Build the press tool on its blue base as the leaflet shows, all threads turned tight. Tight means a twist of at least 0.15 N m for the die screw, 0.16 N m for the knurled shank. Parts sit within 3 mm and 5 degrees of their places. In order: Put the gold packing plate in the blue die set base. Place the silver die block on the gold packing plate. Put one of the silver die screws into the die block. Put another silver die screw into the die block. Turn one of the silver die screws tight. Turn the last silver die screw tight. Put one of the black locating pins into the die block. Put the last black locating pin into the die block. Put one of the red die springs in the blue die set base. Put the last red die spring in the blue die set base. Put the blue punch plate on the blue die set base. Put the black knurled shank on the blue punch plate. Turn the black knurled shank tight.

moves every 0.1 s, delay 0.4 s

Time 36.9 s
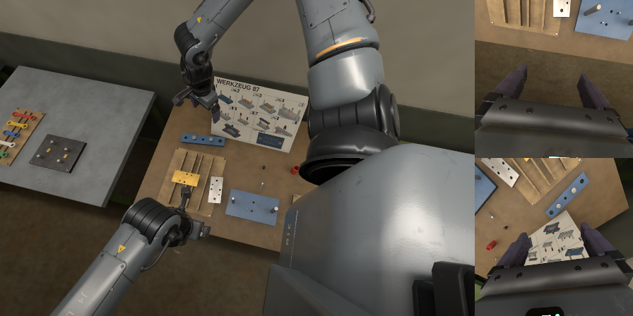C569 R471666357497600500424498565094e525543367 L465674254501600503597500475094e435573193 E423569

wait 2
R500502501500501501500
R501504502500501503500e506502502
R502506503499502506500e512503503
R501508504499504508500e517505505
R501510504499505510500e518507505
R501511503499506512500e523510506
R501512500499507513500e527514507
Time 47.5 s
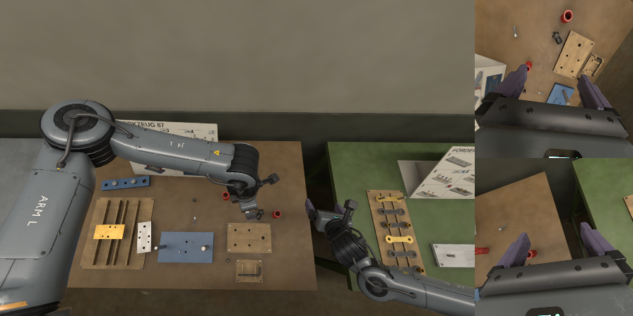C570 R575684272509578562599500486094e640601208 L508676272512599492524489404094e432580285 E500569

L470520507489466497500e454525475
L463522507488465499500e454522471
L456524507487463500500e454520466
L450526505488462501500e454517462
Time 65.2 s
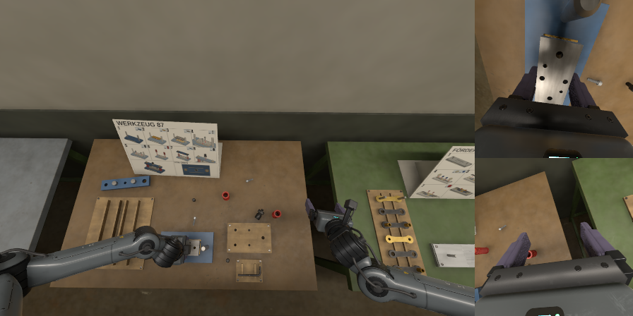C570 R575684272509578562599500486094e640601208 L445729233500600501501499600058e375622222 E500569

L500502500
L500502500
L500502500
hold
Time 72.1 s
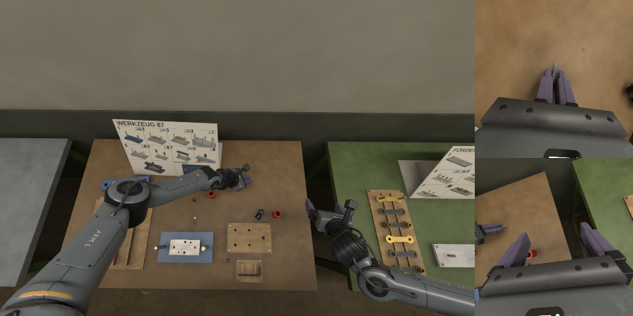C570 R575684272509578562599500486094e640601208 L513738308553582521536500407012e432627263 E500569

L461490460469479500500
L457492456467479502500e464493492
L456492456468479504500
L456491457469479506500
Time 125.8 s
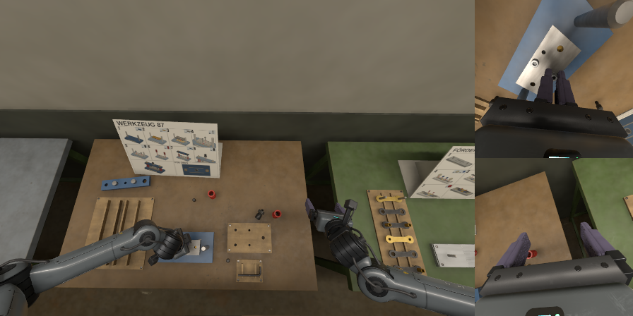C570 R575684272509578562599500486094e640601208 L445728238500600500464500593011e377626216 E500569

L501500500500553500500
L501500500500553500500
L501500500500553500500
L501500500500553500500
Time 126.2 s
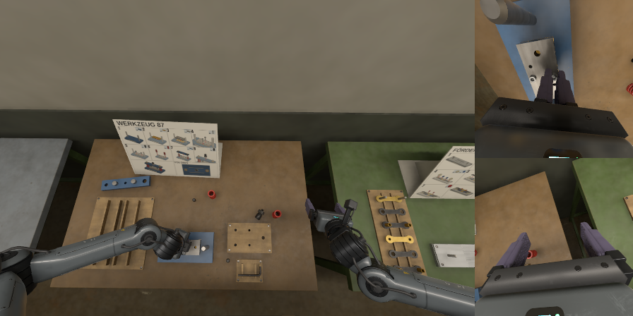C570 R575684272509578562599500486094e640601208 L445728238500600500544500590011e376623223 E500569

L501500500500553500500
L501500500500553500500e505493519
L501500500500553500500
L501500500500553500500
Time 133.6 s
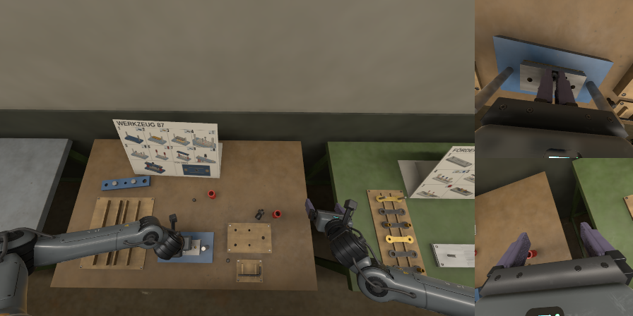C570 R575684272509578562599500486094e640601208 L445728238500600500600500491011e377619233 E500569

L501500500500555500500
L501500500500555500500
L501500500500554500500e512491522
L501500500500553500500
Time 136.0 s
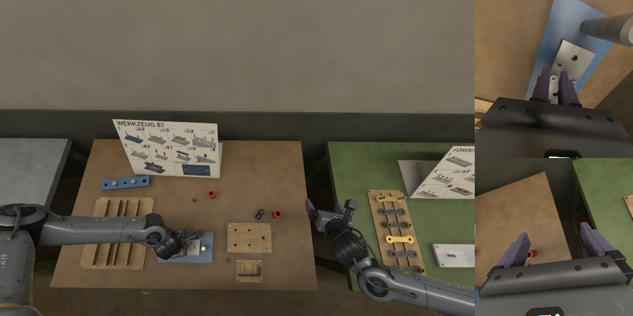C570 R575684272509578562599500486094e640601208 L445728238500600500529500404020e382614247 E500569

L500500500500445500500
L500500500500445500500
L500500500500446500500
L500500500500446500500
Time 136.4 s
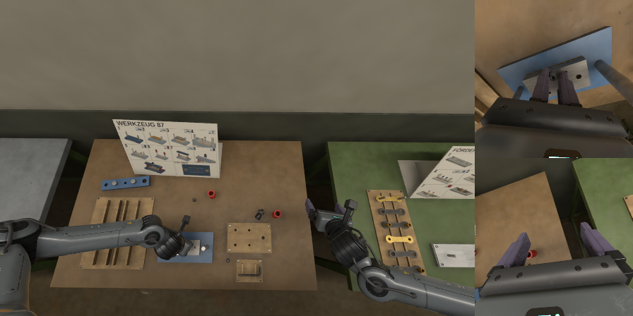C570 R575684272509578562599500486094e640601208 L445728238500600500590500457020e379617239 E500569

L500500500501445500500
L500500500501445500500e498506486
L500500500500446500500
L501500501500446500500
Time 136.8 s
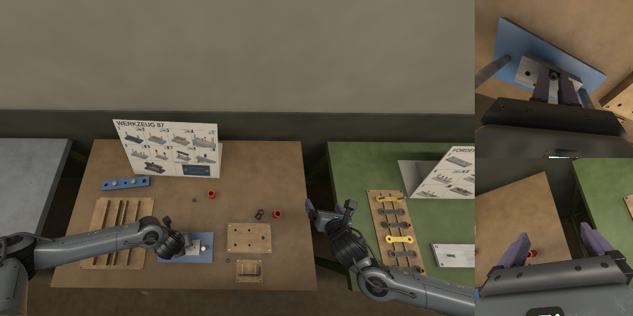C570 R575684272509578562599500486094e640601208 L445729238500600500592500539020e377621231 E500569

L501500500500445500500
L500500499500445500500
L500500500500446500500
L500500500500445500500e501505484
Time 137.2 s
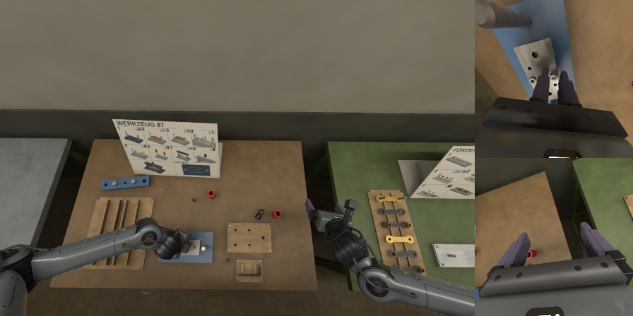C570 R575684272509578562599500486094e640601208 L445728238500600500532500595020e376623224 E500569

L500500500500445500500
L500500500500447500500
L500501500500454500500
L500501500501463500480
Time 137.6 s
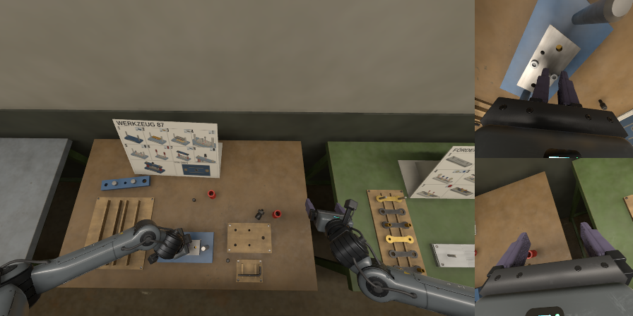C570 R575684272509578562599500486094e640601208 L445728238500600500451500587020e377627216 E500569

L500500500501479500500
hold
hold
hold
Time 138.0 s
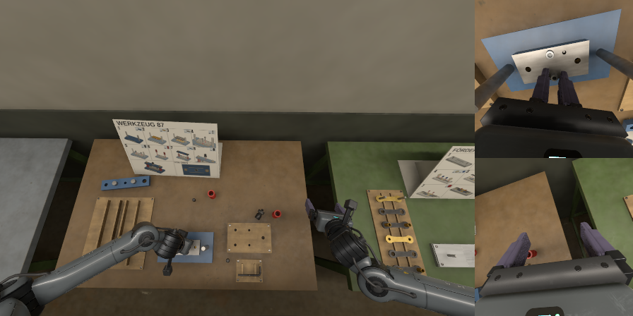C570 R575684272509578562599500486094e640601208 L445729238500600500405500530020e379630208 E500569

hold
L501500499500503500500
L501500499499515500500
L501500499499530500500
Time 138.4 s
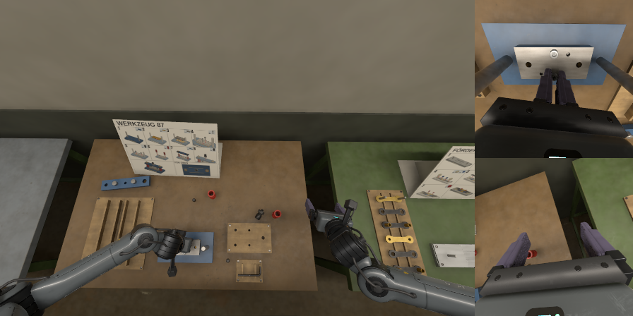C570 R575684272509578562599500486094e640601208 L445728238500600501402499518012e379630206 E500569

L501500500500543500500e496493519
L501500500500551500500
L501500500500554500500
L501500500500555500500
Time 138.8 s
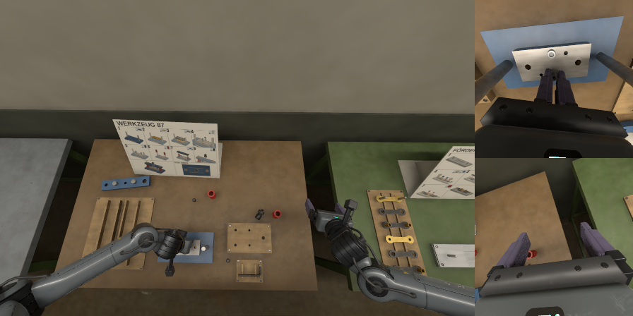C570 R575684272509578562599500486094e640601208 L445728238499600500406499534011e379630207 E500569

L501500500499555500500
L501500500500554500500
L501500500500555500500
L501500500500555500500e501493520
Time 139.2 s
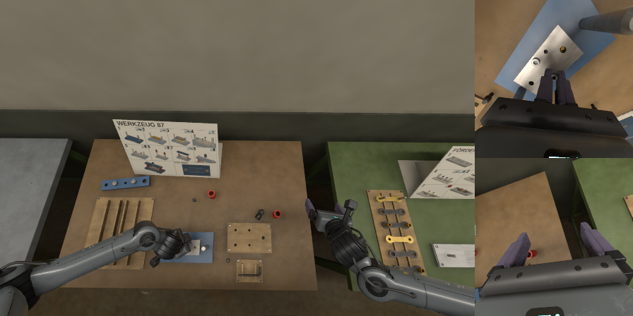C570 R575684272509578562599500486094e640601208 L445729238500600501457499590011e377627215 E500569

L501500500500554500500
L501500500500554500500
L501500500500555500500
L501500500500555500500
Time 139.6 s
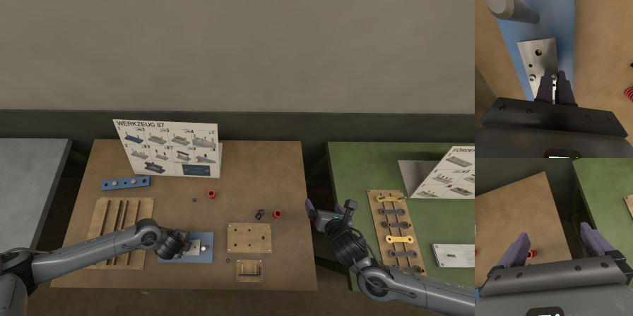C570 R575684272509578562599500486094e640601208 L445729238500600500539500592011e377624222 E500569

L501500500500554500500
L501500500500555500500
L501500500500555500500e506492520
L501500500500555500500
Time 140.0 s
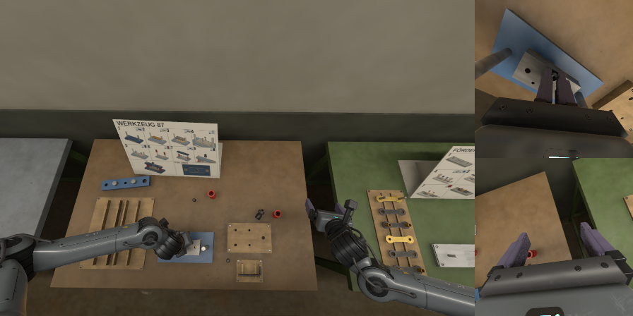C570 R575684272509578562599500486094e640601208 L445729238500600500595500532011e377621230 E500569

L501500500500555500500
L501500500500554500500
L502500500500554500500
L502500500500555500500
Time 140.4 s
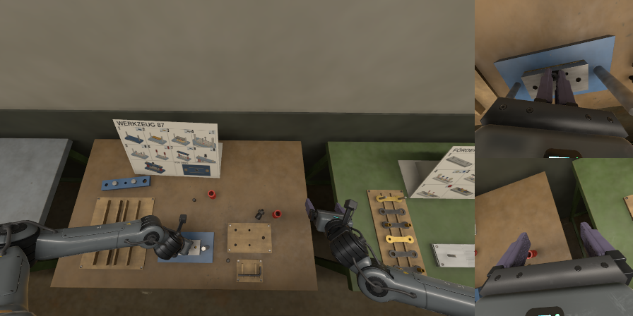C570 R575684272509578562599500486094e640601208 L445729238500600500587500451011e378618238 E500569

L502500500500555500500e512491523
L502500500500553500500
L502500500500546500500
L501500500500537500500
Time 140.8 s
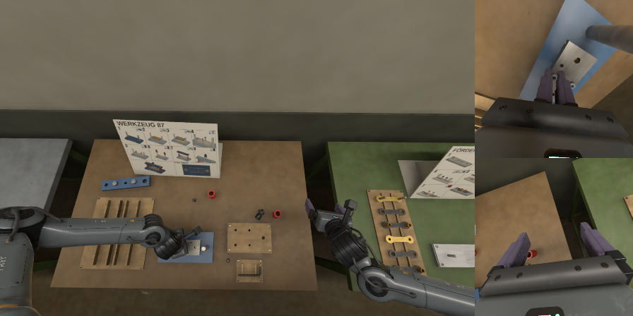C570 R575684272509578562599500486094e640601208 L445729238500600500522500402011e381614246 E500569

L501500500500521500500
hold
hold
L501500499500500500510
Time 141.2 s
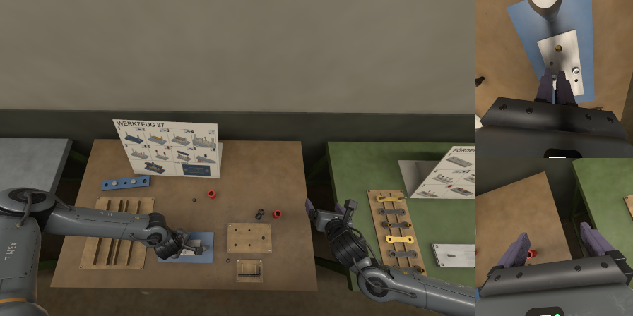C570 R575684272509578562599500486094e640601208 L445729238500600500449500414011e386610255 E500569

L501500499500500500509
hold
hold
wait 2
L500500501500497500500
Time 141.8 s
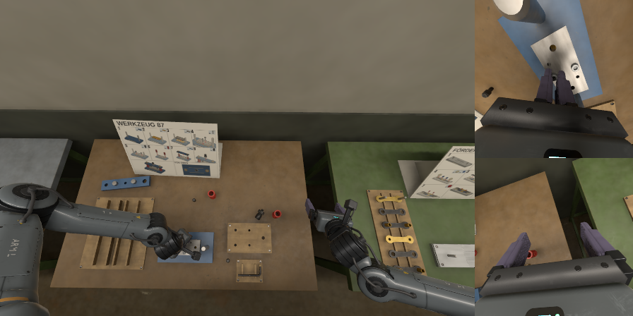C570 R575684272509578562599500486094e640601208 L445729238500600500439500421011e388609257 E500569

L500500501500485500500
L500500500500470500500
L499501499500457500500
L500500500500449500500
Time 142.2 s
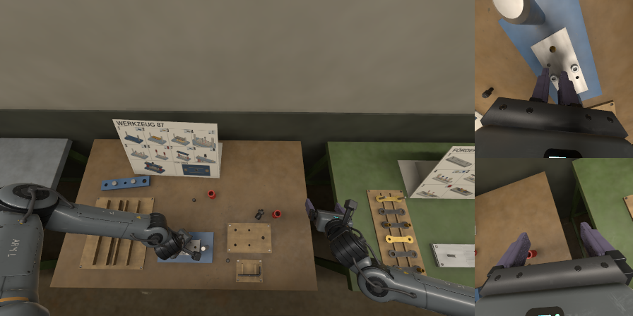C570 R575684272509578562599500486094e640601208 L445729238500600500439500421020e388609257 E500569

L500500500500446500500
L500500500501446500500
L500500500501446500500
L500500500500445500500
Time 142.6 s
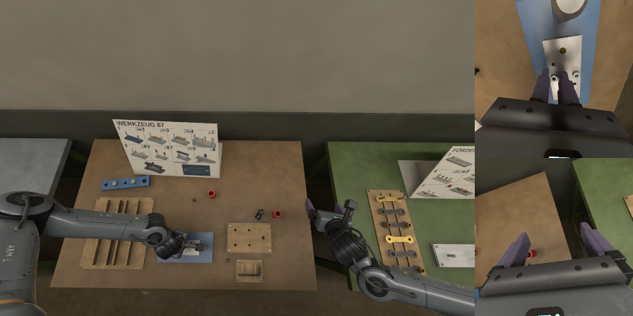C570 R575684272509578562599500486094e640601208 L445729238500600500478500403020e384612252 E500569

L500500500500445500500e495507485
L500500500500445500500
L500500500500446500500
L500500500500446500500
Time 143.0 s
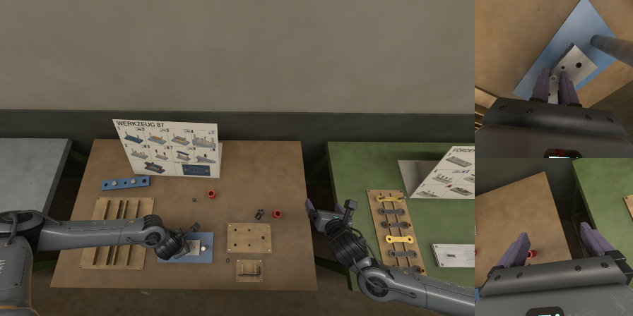C570 R575684272509578562599500486094e640601208 L445729238500600500557500418020e380616242 E500569

L500500500500445500500
L500500500500445500500
L501500500500446500500
L500500500500446500500
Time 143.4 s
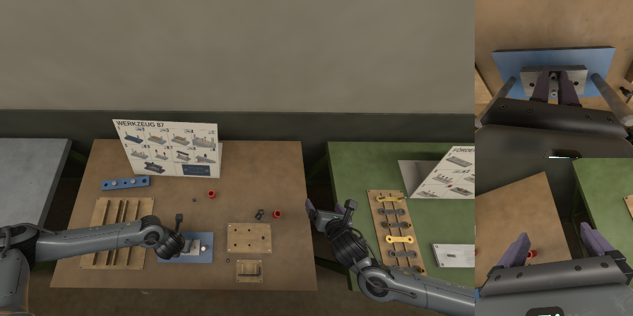C570 R575684272509578562599500486094e640601208 L445729238500600500599500488020e378619235 E500569

L500500500501445500500e499505486
L500500500500445500500
L500500500500446500500
L500501500500446500500
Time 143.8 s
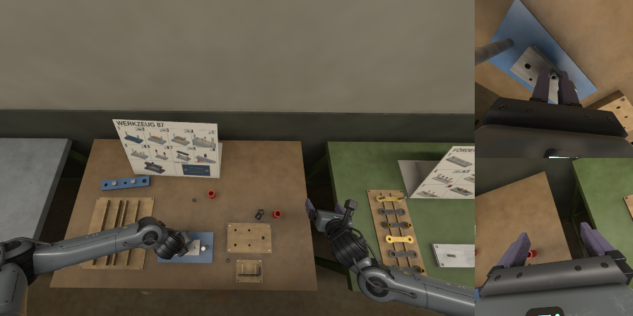C570 R575684272509578562599500486094e640601208 L445728238500600500575500566020e377622227 E500569

L500500500500445500500
L500500500500445500500
L500500500500446500500
L501500500500447500500e503506484
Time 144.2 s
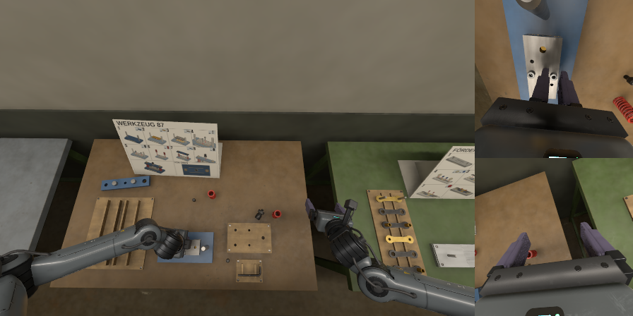C570 R575684272509578562599500486094e640601208 L445728238500600500501500600020e376625220 E500569

L500500500500453500500
L500500500500463500480
L500500500500479500500
hold
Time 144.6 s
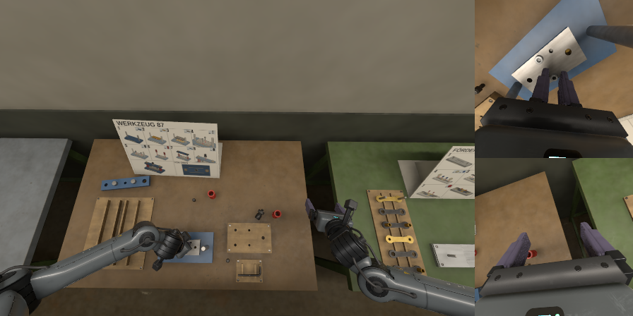C570 R575684272509578562599500486094e640601208 L445729238500600500426500568020e378628212 E500569

L500500501
hold
hold
L501500500500503500500
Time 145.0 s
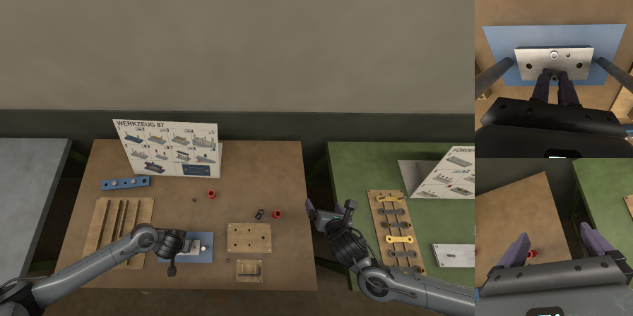C570 R575684272509578562599500486094e640601208 L445729238500600500402500519020e379630206 E500569

L501500500500515500500
L501500500500530500500
L501500500500543500500
L501500500500551500500
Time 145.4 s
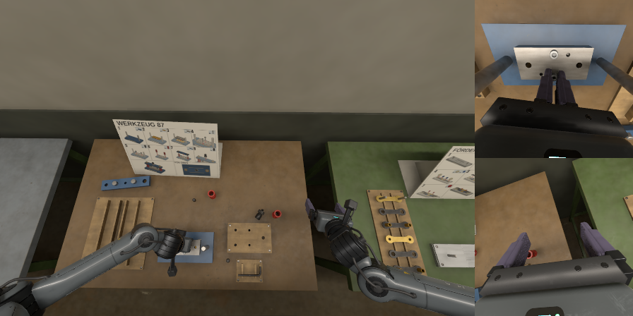C570 R575684272509578562599500486094e640601208 L445729238500600500402500519012e379630206 E500569

L501500500500554500500
L501500500500555500500e497492521
L501500500500555500500
L501500500500554500500
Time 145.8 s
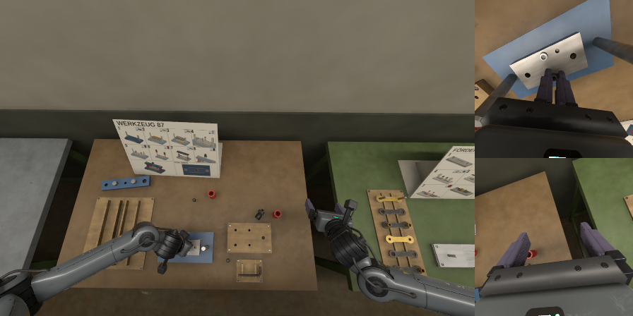C570 R575684272509578562599500486094e640601208 L445729238500600500424500565012e378629210 E500569

L501500500500554500500
L501500500500555500500
L501500500500555500500
L501500500500554500500e502493519
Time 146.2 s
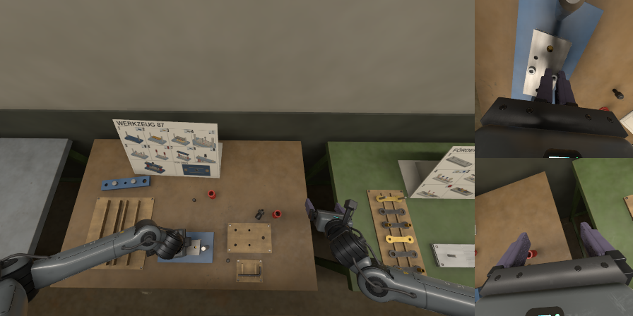C570 R575684272509578562599500486094e640601208 L445729238500600500498500600012e377625219 E500569

L501500500500554500500
L501500500500555500500
L501500500500555500500
L501500500500555500500
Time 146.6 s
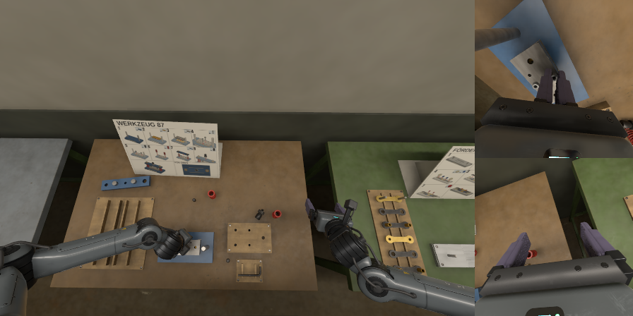C570 R575684272509578562599500486094e640601208 L445729238500600500573500568012e377622226 E500569

L501500500500555500500e506493520
L501500500500555500500
L501500500500555500500
L501500500500554500500
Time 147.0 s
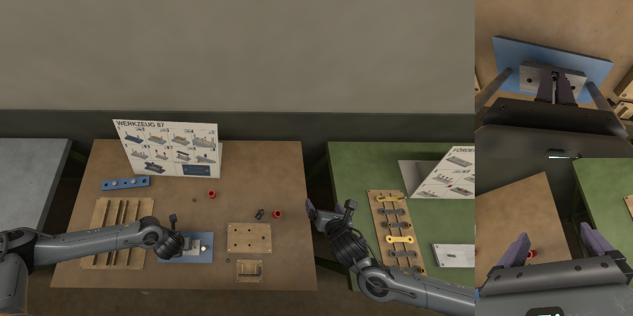C570 R575684272509578562599500486094e640601208 L445729238500600500600500491012e377619234 E500569

L501500500500554500500
L501501500500555500500e511491521
L501501500500555500500
L501501500500553500500
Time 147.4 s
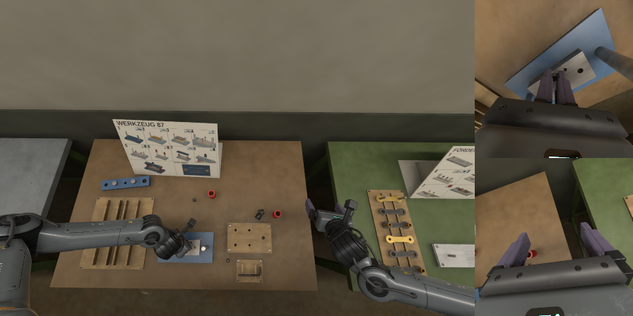C570 R575684272509578562599500486094e640601208 L445729238500600500560500420012e380616242 E500569

L501501500500546500500
L501501500500537500500
L501501500500521500500
hold
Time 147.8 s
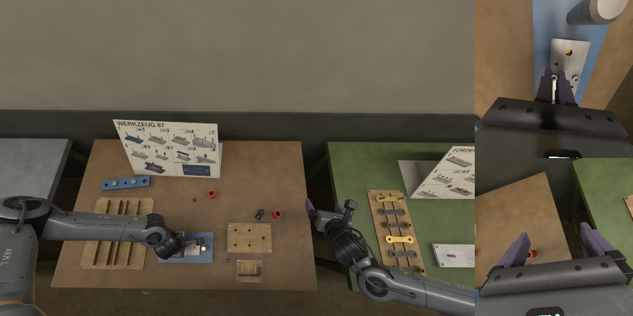C570 R575684272509578562599500485094e640601208 L445729238500600500480500402012e384612251 E500569

hold
L501500500500500500510
L501500500500500500508
hold
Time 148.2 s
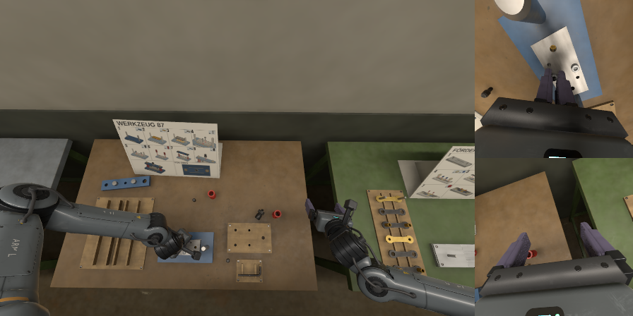C570 R575684272509578562599500486094e640601208 L445729238500600500439500421012e388609257 E500569

hold
hold
hold
L500501500500497500500
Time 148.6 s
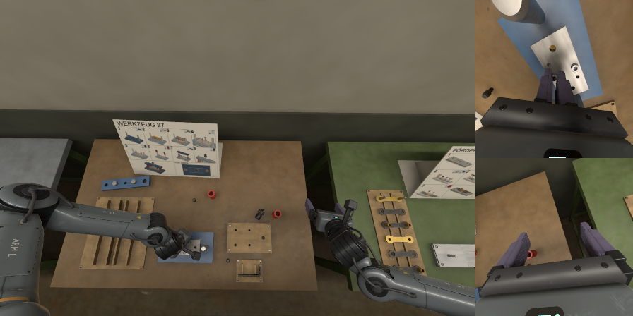C570 R575684272509578562599500486094e640601208 L445729238500600500439500421013e388609257 E500569

L500501500500484500500
L500500500500470500500
L499500499500458500500
L500500499501449500500
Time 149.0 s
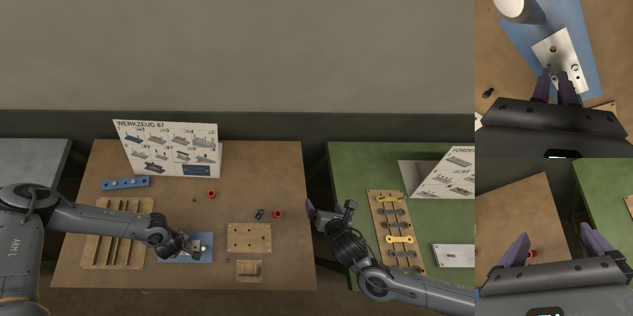C570 R575684272509578562599500486094e640601208 L445729238500600500440500420020e388609257 E500569

L500500500500446500500
L500500500500446500500
L500500501500445500500
L500500500500445500500e494507484
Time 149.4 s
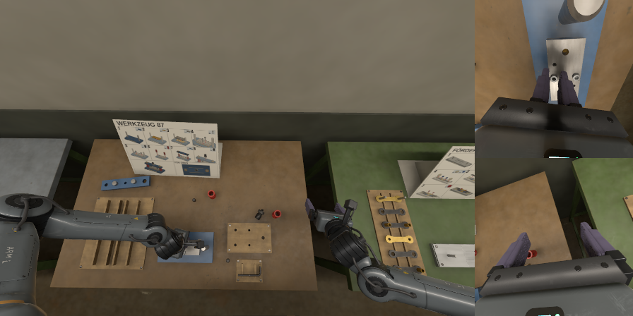C570 R575684272509578562599500486094e640601208 L445729238500600500487500401020e385612252 E500569

L500500500500446500500
L500500500500445500500
L500500499500445500500
L500500500500446500500
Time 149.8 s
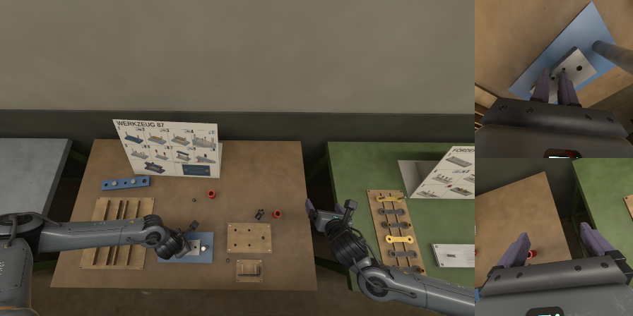C570 R575684272509578562599500486094e640601208 L445729238500600500565500424020e380616242 E500569

L500500501500445500500
L500500500500445500500
L500500500500446500500e499506486
L500500500500446500500
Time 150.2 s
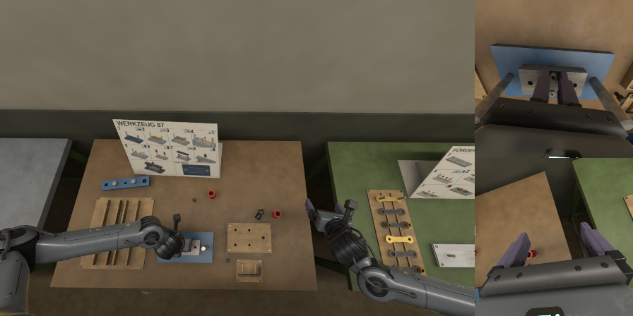C570 R575684272509578562599500486094e640601208 L445729238500600500600500498020e378619235 E500569

L500500501500445501500
L500501499500445501500
L500500500500445500500
L500500500500446500500
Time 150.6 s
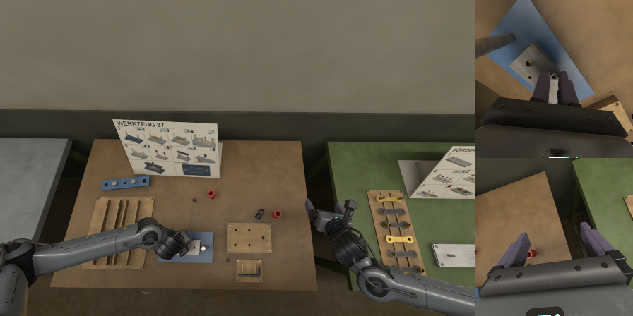C570 R575684272509578562599500486094e640601208 L445729238500600500568500573020e377622227 E500569

L500500500500446500500e501505485
L501500500501445500500
L500500501501445500500
L500500499500447500500
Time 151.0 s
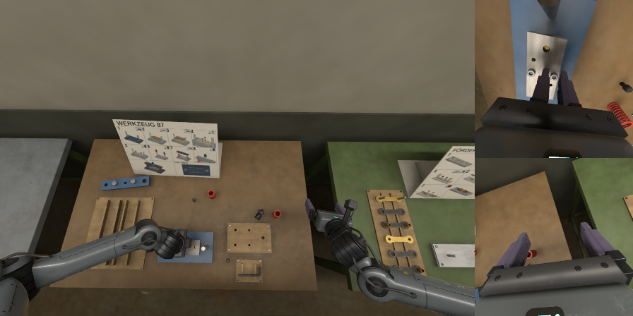C570 R575684272509578562599500486094e640601208 L445729238500600500490500600020e377625220 E500569

L500500500500454500500
L500500500500463500481
L500500500500479500500e501502495
hold
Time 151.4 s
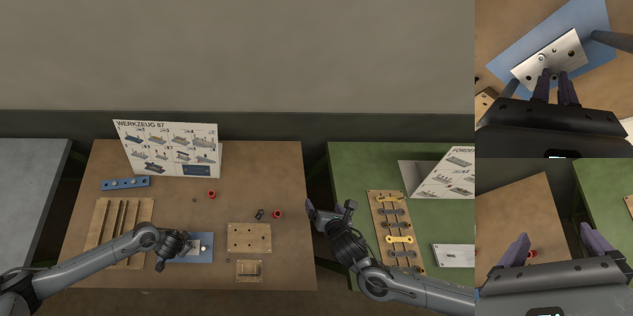C570 R575684272509578562599500486094e640601208 L445729238500600500420500559020e378628212 E500569

hold
hold
hold
L501500500500502499500
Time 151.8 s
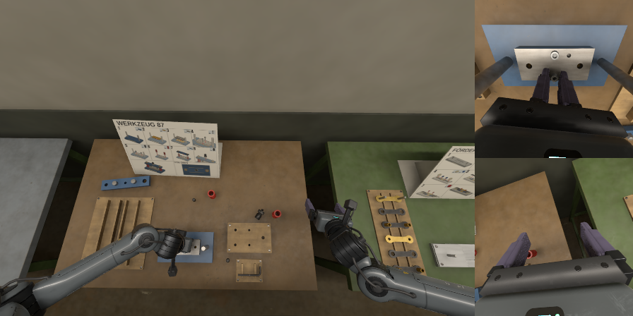C570 R575684272509578562599500486094e640601208 L445729238500600500402500518018e379630206 E500569

L501500500500515499500
L501500500500529500500
L501500500500541500500
L501500500500549500500
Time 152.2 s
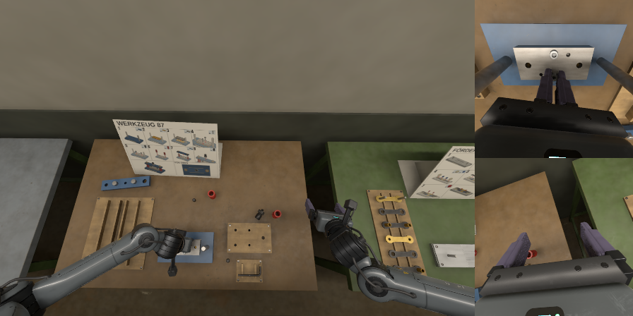C570 R575684272509578562599500486094e640601208 L445729238499600500402499519012e379630206 E500569

L501500500500552500500
L501500500500553500500
L501500500500553500500
L501500500500552500500e499493520
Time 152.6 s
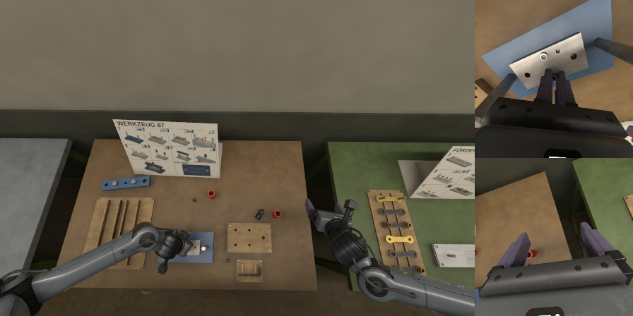C570 R575684272509578562599500486094e640601208 L445729238500600500423500564012e378629210 E500569

L501500500500552500500
L501500500500553500500
L501500500500553500500
L501500500500553500500
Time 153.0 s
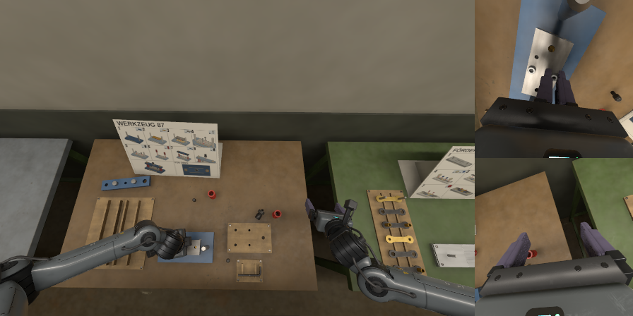C570 R575684272509578562599500486094e640601208 L445729238500600500493500600012e377626218 E500569

L501500500500553500500
L501500500500552500500
L501500500500552501500e504494519
L501500500500553501500
